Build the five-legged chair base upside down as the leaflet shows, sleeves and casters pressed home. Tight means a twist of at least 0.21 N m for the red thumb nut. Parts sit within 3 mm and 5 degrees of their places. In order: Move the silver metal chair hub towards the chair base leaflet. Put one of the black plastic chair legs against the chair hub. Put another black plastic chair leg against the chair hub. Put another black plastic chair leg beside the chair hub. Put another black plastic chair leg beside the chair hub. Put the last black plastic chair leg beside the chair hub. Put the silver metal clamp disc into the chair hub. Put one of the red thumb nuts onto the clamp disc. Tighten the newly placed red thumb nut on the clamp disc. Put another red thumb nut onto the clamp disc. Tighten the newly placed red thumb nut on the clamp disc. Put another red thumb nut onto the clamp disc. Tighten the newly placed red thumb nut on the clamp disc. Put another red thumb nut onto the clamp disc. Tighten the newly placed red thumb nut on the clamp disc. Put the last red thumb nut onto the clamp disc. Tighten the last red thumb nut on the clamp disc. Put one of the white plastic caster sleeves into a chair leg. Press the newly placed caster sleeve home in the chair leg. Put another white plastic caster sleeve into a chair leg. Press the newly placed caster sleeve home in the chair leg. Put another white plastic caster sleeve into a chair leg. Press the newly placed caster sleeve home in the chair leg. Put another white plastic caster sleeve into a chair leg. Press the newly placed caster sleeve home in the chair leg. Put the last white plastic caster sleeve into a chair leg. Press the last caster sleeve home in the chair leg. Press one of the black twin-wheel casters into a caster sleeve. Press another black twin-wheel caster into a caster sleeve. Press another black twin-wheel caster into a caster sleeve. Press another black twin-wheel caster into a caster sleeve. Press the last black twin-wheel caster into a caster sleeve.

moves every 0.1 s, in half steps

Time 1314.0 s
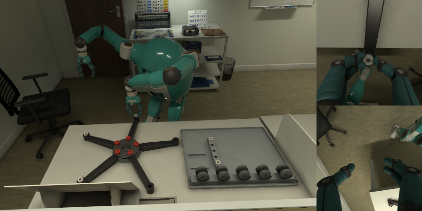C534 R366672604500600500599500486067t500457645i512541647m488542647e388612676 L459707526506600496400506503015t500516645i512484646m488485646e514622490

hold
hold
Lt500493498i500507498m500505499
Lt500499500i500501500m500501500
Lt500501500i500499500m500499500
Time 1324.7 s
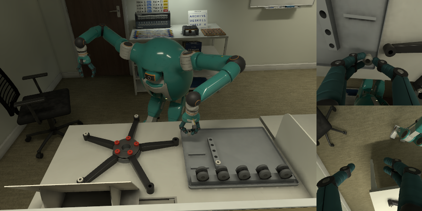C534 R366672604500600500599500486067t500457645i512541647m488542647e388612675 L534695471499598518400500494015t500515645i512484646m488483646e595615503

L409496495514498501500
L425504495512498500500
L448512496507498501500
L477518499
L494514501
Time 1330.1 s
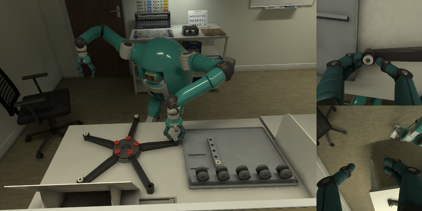C534 R366672604500600500599500486067t500457645i512541647m488542647e388612676 L518707471507600499401507492030t500524645i512477646m488477646e578616492

L500484500
L504476500
L527482504
L546494505
L534506504
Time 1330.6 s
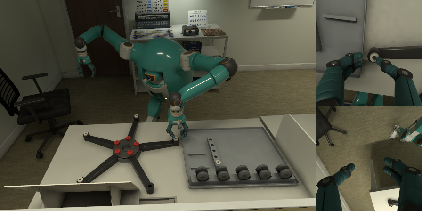C534 R366672604500600500599500486067t500457645i512541647m488542647e388612676 L523703472507600499401507492030t500524645i512477646m488477646e584615495

L513516502
L501522502
L499524503
L499518503t500502501
L501512502
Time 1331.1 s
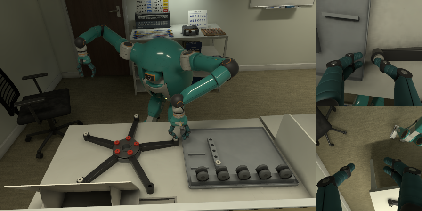C534 R366672604500600500599500486067t500457645i512541647m488542647e388612676 L525706472507600499401506492026t500520643i512477646m488477646e585616495

L503496501t500506503
L503476501t500507503
L500460500t500506502
L500452500t500501500
L500470500t500499499
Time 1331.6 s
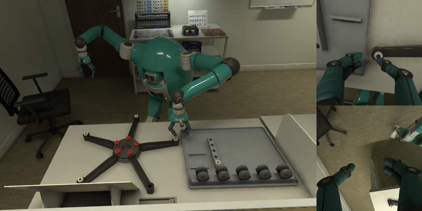C534 R366672604500600500599500486067t500457645i512541647m488542647e388612676 L525699472507600499401507492033t500526646i512477646m488477646e586614497

hold
Lt500499500
Lt500499500
L503498496t500501500i500499500m500499500
L519498481
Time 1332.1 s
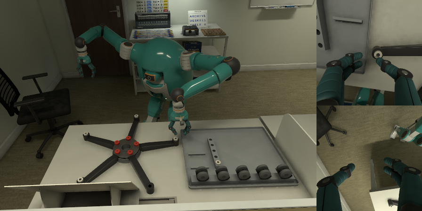C534 R366672604500600500599500486067t500457645i512541647m488542647e388612676 L525698472508600499401507492031t500525645i512476646m488477646e587614497

L537500464501500502500
L555500447502502504500
L568498436500504504500e527498520
L574498430
L574496428499502503500
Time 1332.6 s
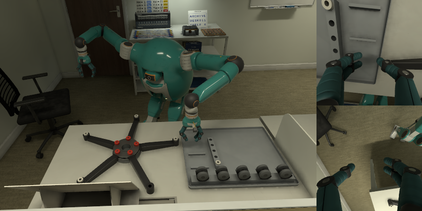C534 R366672604500600500599500486067t500457645i512541647m488542647e388612676 L540697457505600500400505494033t500526645i512476647m488476646e593614501

L575498429500504504500
L575498429
L575498429499502503500
L571498430499504503500
L564504438499504503500
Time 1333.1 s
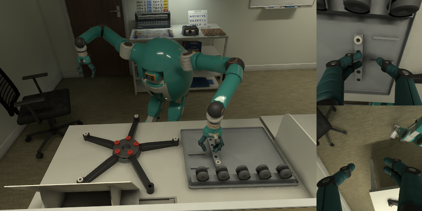C534 R366672604500600500599500486067t500457645i512541647m488542647e388612676 L561697437501600501400501497033t500526645i512476647m488476646e593617501

L552510449499502503500e480508484
L531516469
L511516487
L502512499
hold
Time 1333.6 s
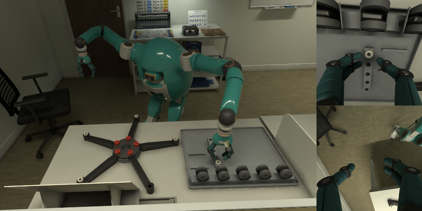C534 R366672604500600500599500486067t500457645i512541647m488542647e388612676 L568700430500600501400500498033t500526645i512476647m488476646e590619498

hold
hold
hold
L500518500
L501534502
L501538502
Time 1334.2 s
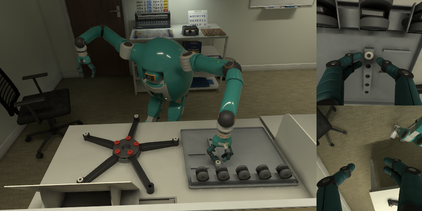C534 R366672604500600500599500486067t500457645i512541647m488542647e388612676 L568704430500600500400500498033t500526645i512476647m488476646e589620497

L500534500
L500524500
L500516500
L500508500
hold
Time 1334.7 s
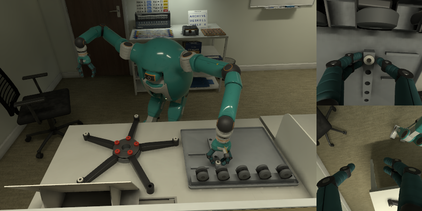C534 R366672604500600500599500486067t500457645i512541647m488542647e388612676 L568710430500600501400500498033t500526645i512476647m488476646e588623496

hold
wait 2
Lt500495500i500505500m500504500
hold
Li500505500m500504500
Lt500495500i500505500m500504500
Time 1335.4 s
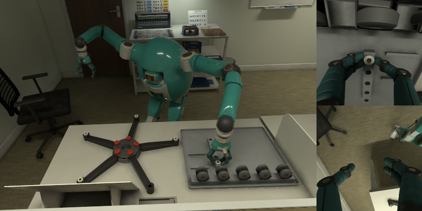C534 R366672604500600500599500486067t500457645i512541647m488542647e388612676 L569710430500600500400500498024t500521645i512480647m488480646e589623496

Li500505500m500504500
Lt500496500i500505500m500504500
Lt500501500i500499500m500505500
Lt500495498i500504498m500502499
Lt500494498i500505498m500502499
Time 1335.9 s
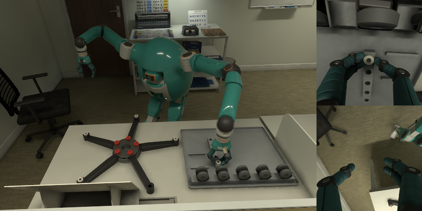C534 R366672604500600500599500486067t500457645i512541647m488542647e388612676 L569710430500600500400500498019t500519645i512482647m488483646e589623496

Lt500493498i500506498m500503499
Lt500493498i500506498m500504499
Lt500493498i500507498m500505499
Lt500492498i500508498
Lt500492497m500506498
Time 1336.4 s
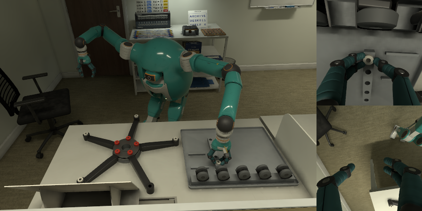C534 R366672604500600500599500486067t500457645i512541647m488542647e388612676 L568710430500600500400500498017t500517645i512483647m488484646e589623496

Lt500490496i500509497m500506498
L500492500
L500472500t500489496i500511497m500508498
L502454499
L501450502t500488495i500512496m500508497
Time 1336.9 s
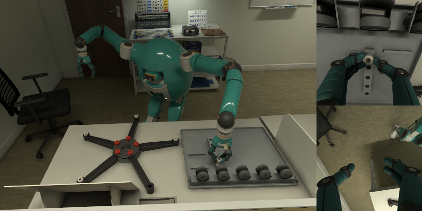C534 R366672604500600500599500486067t500457645i512541647m488542647e388612675 L569703430500600500400500498015t500517645i512483647m488485646e590621497

L498452501499506498500t500486495i500513495m500508497
L497454499503518496500t500485494i500514495m500509496
L496458497504526495500
L494460497505530493500t500484493i500515494m500510496
L494458497507534492500
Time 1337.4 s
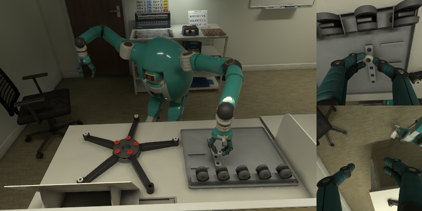C534 R366672604500600500599500486067t500457645i512541647m488542647e388612676 L568690430504600503402504519015t500516645i512484647m488485646e589618498

L494460497508534493500t500482492i500516493m500511496
L494462497506532494500
L495464498506530494500t500481491i500517493m500512495
L496470497507524496500
L497482499505516497500e485490494
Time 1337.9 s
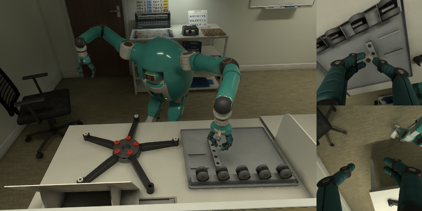C534 R366672604500600500599500486067t500457645i512541647m488542647e388612676 L566681429510599507411506545014t500516645i512484646m488486645e585616496

L497492499502508499500
hold
hold
B501500499
B504501491
L500500500 B511502475
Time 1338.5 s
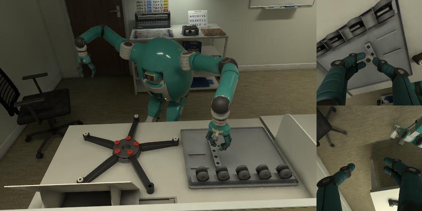C534 R366672606500600500599500484067t500457645i512541647m488542647e389612676 L562680427511599507413506548014t500516645i512484646m488486645e583615494

Lt500480491i500518493 B519503459
B525503446
B529504438
B530504435
B528504438
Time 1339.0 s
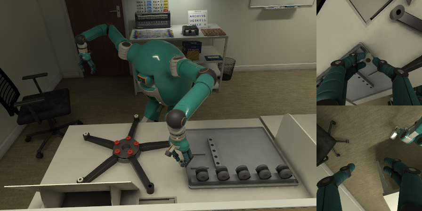C534 R362672622500600500593500463067t500457645i512541647m488542647e399612686 L515680405512599505425506566014t500516645i512484647m488486645e552615468

B524503446
B519503458
B512502474
B504501490
hold
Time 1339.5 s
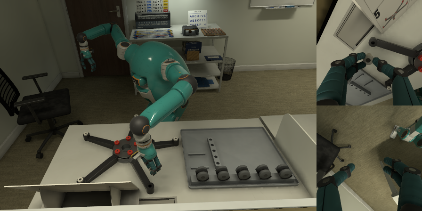C534 R362672631500600500588500453067t500457645i512541647m488542647e407612691 L489681398513599503433506574014t500516645i512484647m488486645e528615454

hold
hold
hold
hold
hold
L500500500
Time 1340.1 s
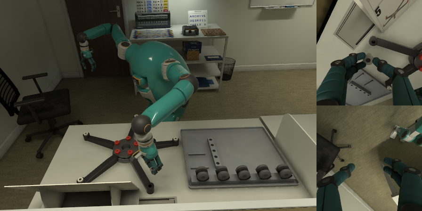C534 R362672631500600500588500453067t500457645i512541647m488542647e407612691 L490680398512599503433506574014t500516645i512484647m488486645e529615454

L497508499502508499500
L493516499503516496500
L490522499503522494500
L490528499505528493500
L488530500508532493500
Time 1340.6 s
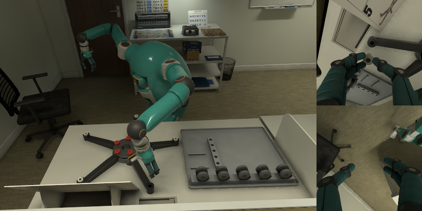C534 R362672631500600500588500453067t500457645i512541647m488542647e407612691 L488686398517598504449506586014t500516645i512484647m488486645e525617453

L487530498508532493500
L487530498508532493500
L488532500508532493500
L488532500506526494500
L493532499504520495500
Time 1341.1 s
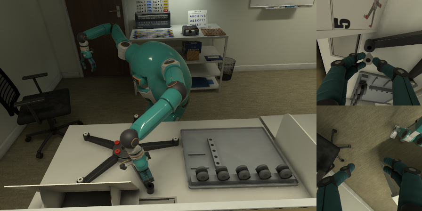C534 R362672631500600500588500453067t500457645i512541647m488542647e407612691 L485695398524597505475501597014t500516645i512484647m488486645e517622452

L497528499504512498500
L498520501t500481491i500519492m500512496
L500510500
hold
hold
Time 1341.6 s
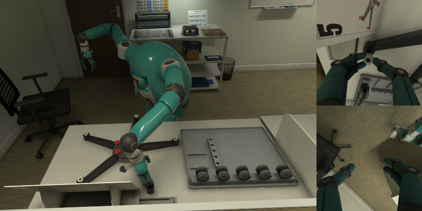C534 R362672631500600500588500453067t500457645i512541647m488542647e407612691 L485698398525597506478500598014t500516645i512484646m488485646e515624451

L500500500
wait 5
L502500499
hold
hold
hold
L499506503495500498500
L497512504489502497500
L497514504492502498500
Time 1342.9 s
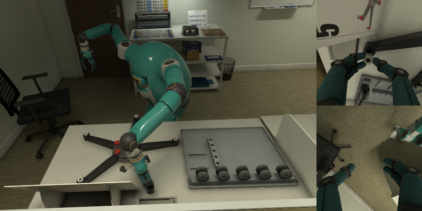C534 R362672631500600500588500453067t500457645i512541647m488542647e407612691 L485700398526596501479505598014t500516645i512484646m488485646e517624451

L498514501495502498500
L500510500
L500508500
L500506500
L498504501
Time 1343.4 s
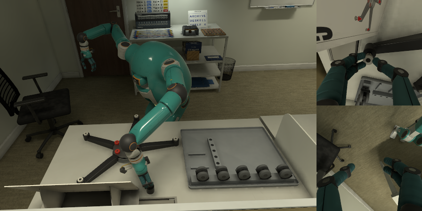C534 R362672631500600500588500453067t500457645i512541647m488542647e407612691 L485702398527596499480507598014t500516645i512484646m488485646e517624451

L497502499
L497502499
L497502499
L497502499499500503500
L500502500498500508500
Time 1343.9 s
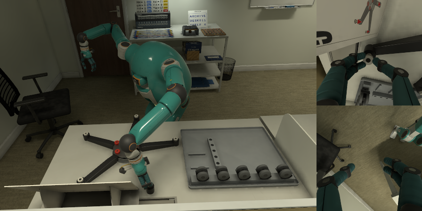C534 R362672631500600500588500453067t500457645i512541647m488542647e407612691 L484703398526597499480507598014t500516645i512484646m488485646e517624451

L505502502497500515500
L508502502495500521500
L507502501495500521500
L507502501495500521500
L508504502495500521500
